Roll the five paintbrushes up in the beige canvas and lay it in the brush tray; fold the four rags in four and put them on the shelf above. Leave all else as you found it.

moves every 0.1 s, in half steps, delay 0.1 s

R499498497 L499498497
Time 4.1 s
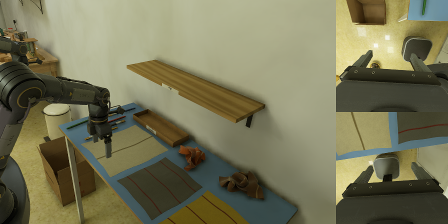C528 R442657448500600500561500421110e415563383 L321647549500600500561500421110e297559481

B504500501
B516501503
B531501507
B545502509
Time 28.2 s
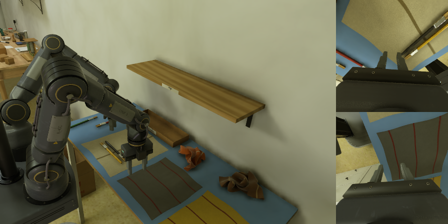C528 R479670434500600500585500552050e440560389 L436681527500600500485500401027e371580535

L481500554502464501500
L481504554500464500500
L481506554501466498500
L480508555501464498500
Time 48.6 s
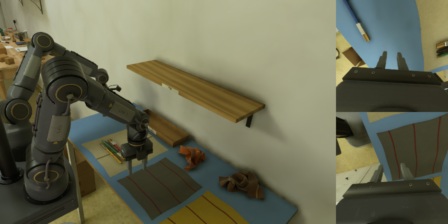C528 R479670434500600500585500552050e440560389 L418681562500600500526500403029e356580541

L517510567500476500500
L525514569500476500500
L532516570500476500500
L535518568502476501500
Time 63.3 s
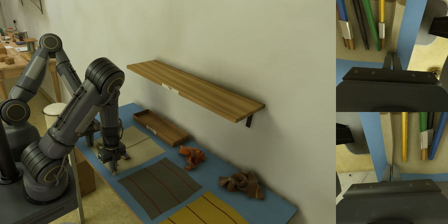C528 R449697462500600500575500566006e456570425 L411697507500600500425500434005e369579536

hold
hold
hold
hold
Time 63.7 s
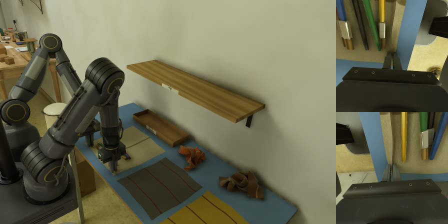C528 R449697462500600500575500566006e456570425 L411697507500600500425500434005e369579536

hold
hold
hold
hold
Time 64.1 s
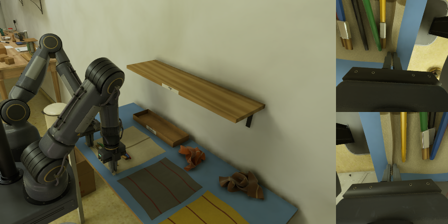C528 R449697462500600500575500566006e456570425 L411697507500600500425500434005e369579536

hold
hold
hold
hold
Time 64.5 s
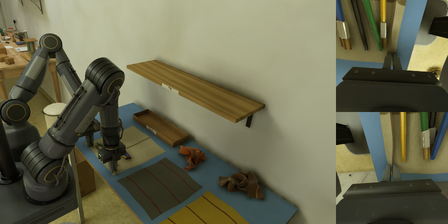C528 R449697462500600500575500566006e456570425 L411697507500600500425500434005e369579536

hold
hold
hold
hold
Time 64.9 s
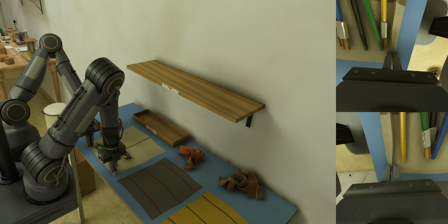C528 R449697462500600500575500566006e456570425 L411697507500600500425500434005e369579536

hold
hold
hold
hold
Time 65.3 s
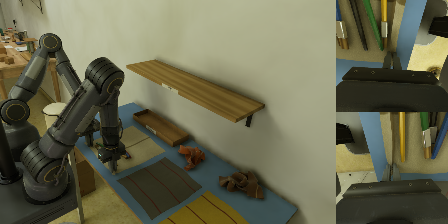C528 R449697462500600500575500566006e456570425 L411697507500600500425500434005e369579536

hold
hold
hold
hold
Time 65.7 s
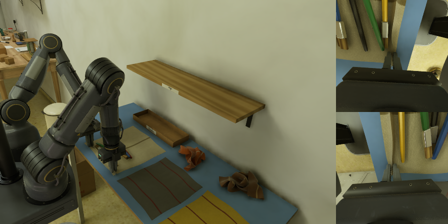C528 R449697462500600500575500566006e456570425 L411697507500600500425500434005e369579536

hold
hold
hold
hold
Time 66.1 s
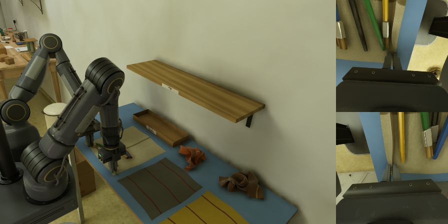C528 R449697462500600500575500566006e456570425 L411697507500600500425500434005e369579536

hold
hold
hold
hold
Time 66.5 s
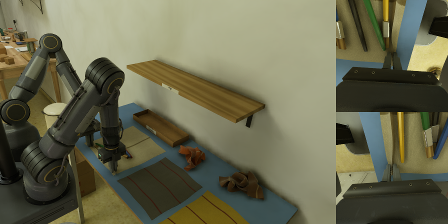C528 R449697462500600500575500566006e456570425 L411697507500600500425500434005e369579536

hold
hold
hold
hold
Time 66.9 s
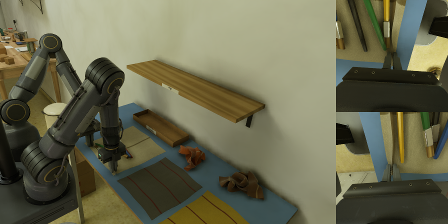C528 R449697462500600500575500566006e456570425 L411697507500600500425500434005e369579536

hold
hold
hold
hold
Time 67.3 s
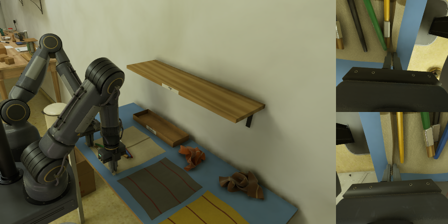C528 R449697462500600500575500566006e456570425 L411697507500600500425500434005e369579536

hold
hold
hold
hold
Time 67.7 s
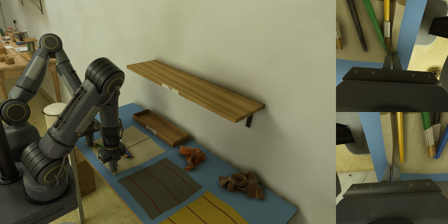C528 R449697462500600500575500566006e456570425 L411697507500600500425500434005e369579536

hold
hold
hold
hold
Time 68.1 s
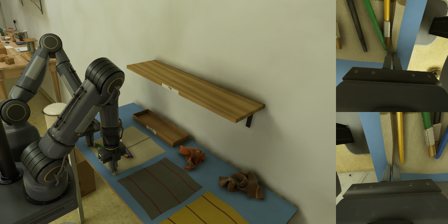C528 R449697462500600500575500566006e456570425 L411697507500600500425500434005e369579536

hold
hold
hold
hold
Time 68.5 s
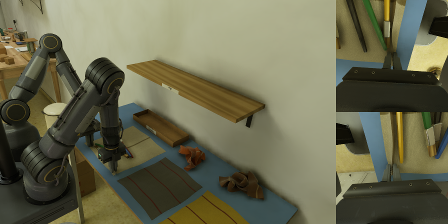C528 R449697462500600500575500566006e456570425 L411697507500600500425500434005e369579536

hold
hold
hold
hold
